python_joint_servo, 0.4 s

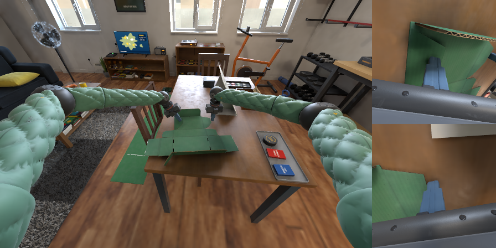R joints 79 32 -93 74 -97 79 -141, 934 -197 12, 0 0 -100, 7 -100 0, 0. L joints 87 29 -110 77 117 -47 39, 918 43 22, 3 -50 -86, 6 -86 50, 0. Torso joints 622. Base. Head 0 40. Camera 150 -1 640, 76 0 -65, 0 -100 0
right.servo_j([1.381, 0.563, -1.625, 1.289, -1.692, 1.372, -2.469])
right.gripper.move(0.000)
left.servo_j([1.526, 0.498, -1.914, 1.338, 2.048, -0.820, 0.672])
left.gripper.move(0.000)
torso.move(0.622)
base.move(0.000, 0.000, 0.000)
head.move(-0.002, 0.700)

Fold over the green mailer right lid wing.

right.servo_j([1.380, 0.555, -1.619, 1.290, -1.686, 1.370, -2.456])
left.servo_j([1.522, 0.496, -1.917, 1.334, 2.045, -0.819, 0.671])
